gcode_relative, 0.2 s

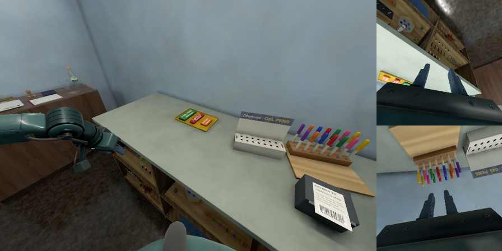R 348 -606 267, 72 -30 -62, 38 92 1, 23. L 467 244 138, 42 -7 -90, 17 99 0, 46. Base. Head -4 36. Camera 117 -7 494, 81 -6 -58, -8 -100 0

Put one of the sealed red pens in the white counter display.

T1 G91 G1 X17.4 Y-7.2 Z-14.1
